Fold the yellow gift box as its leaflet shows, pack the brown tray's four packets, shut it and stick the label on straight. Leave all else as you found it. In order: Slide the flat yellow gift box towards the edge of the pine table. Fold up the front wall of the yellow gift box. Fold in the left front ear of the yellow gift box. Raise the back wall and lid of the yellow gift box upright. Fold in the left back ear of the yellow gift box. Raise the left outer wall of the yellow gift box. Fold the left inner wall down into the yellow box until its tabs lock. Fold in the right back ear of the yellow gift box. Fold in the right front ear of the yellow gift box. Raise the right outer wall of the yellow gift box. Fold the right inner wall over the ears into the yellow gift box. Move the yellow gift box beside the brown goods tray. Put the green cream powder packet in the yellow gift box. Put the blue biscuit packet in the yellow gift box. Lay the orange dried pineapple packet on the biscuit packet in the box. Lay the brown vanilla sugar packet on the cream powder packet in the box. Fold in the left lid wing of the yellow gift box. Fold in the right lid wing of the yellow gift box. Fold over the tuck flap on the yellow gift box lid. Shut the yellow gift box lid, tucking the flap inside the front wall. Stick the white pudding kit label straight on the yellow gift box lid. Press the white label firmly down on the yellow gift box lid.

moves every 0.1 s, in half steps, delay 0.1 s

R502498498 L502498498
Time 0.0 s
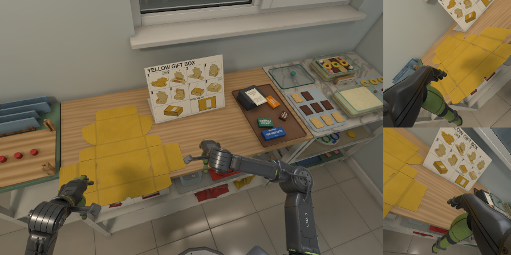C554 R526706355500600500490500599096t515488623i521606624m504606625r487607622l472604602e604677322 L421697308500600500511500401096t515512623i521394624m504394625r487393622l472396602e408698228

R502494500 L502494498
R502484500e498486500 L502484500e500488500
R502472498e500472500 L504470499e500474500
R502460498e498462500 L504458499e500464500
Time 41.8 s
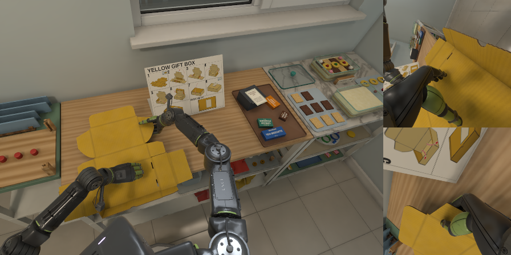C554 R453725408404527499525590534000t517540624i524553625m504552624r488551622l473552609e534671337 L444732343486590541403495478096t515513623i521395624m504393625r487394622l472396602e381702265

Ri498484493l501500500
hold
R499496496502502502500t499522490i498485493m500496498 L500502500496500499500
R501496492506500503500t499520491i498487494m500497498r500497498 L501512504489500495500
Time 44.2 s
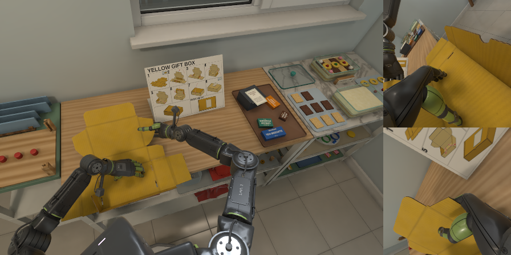C554 R456714395401511492502567574044t515517625i522576626m503576626r487581622l472582610e559674331 L444741347497599514403501477096t515512623i521395624m503393625r487394622l472396602e387701272

R508490455533484506500t500483498i499525494m501519499r501512501l500510495
R508490455535486506500i499515493m500504501 Lm500499500
R508494457535486504500
R506496457535486506500i499502499 Lm500500501
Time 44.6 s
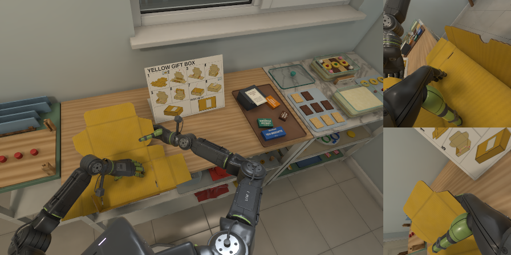C554 R458712385402510483490546588096t515488623i521614620m504609624r488607621l473604602e566682325 L444741347497599514403501477096t515512623i521394624m503392625r487394622l472396602e387701272

R506500457535486507500i500499500m500498500 Lm500500501
R506504457535486507500i500497501 Lm500501500
R507508459535486507500i500495502m500496501
R507508459535486507500i501494502
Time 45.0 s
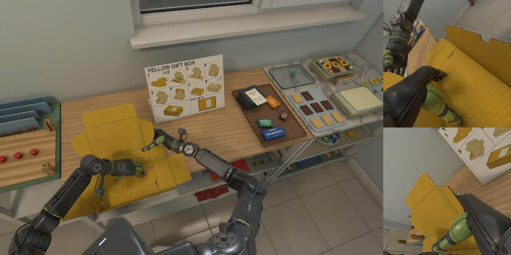C554 R460712377403511476479521595096t515488623i520614620m504609625r488607622l472605602e569696315 L444741347497599514403501477096t515512623i521394624m504393625r487394622l472396602e387701272

R507510459535486506500i501492503m500497501 Lm500501501
R505512461535486506500i501490504m500499500
R506514465535488507500i500488504m500501499
R506516467537488505500i500488504m500501500
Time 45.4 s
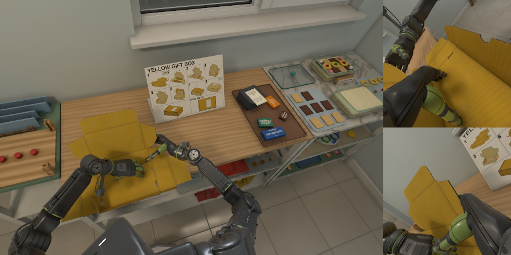C554 R463714369405514470469494595096t515488623i521609622m504605626r488607622l472605602e565710303 L444741347497599514403501477096t515512623i521394624m504393625r487394622l472396602e387701272

R506516467537488503500i500488504m500501500
R505516473538484501500e476520485 Lm500502501
R504518481540480499500i500492502e476508505
R505518489542476495500
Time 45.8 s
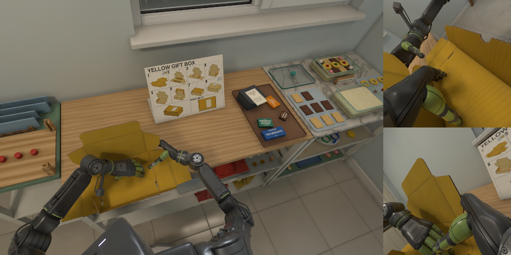C554 R465718363408520467462467586096t515488623i521598626m504606625r488607622l472605602e560717296 L444741346497599514403501477096t515512623i521394624m504393625r487394622l472396602e387701272

R507518493543476492500i500497500
R510516499543478490500i500499500 Li500499500
R508514503537478489500i500501500 Lm500502501
R509512507533480488500
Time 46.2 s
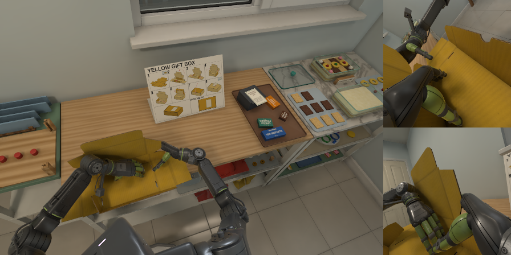C554 R467723361416536460446445564096t515488623i521595627m504606625r488607622l472605602e555716301 L444741347497599514403501477096t515512623i521394624m504393625r487394622l472396602e387701272

R509512509532480486500i500499500
R508510511532480486500i500498500 Lm500503501
R508510511531478488500i500499500
R507514509523484491500
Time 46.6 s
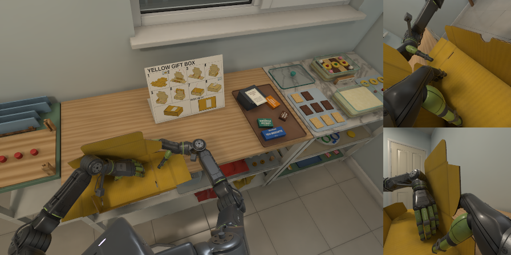C554 R469726364426554459432438540096t515488623i520598626m504606625r488607622l472605602e552711309 L444741347497599514403501477096t515512623i521394624m504393625r487394622l472396602e387701272

R506520501511492494500
R503526496i501497501
R503528496i501496501 Lm499503502
R504520497
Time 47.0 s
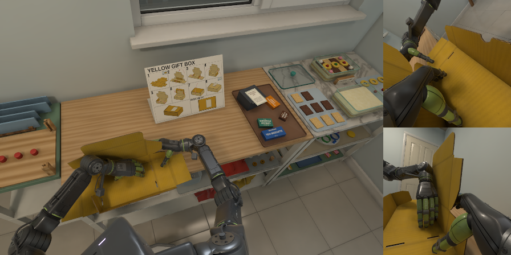C554 R471731365432561459427438528096t515488623i520600626m504606625r488607622l472605602e550709313 L445741347497599514403501477096t515512623i521394624m504393625r487394622l472396602e387701272

R501514496
Ri501496501
Rt497496499
Rt496495498i501495501
Rt496494498 Lm500503500
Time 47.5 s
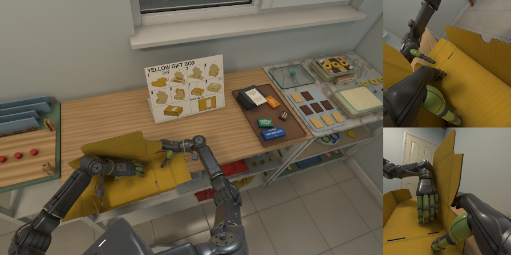C554 R471733365433562459426438528096t518492624i520599626m504606625r488607622l472605602e549708313 L445741347497599514403501477096t515512623i521394624m504393626r487394622l472396602e387701272

Rt495493497
Ri501495501
Rt494492496i502495501
R499514494t493491496i502494502
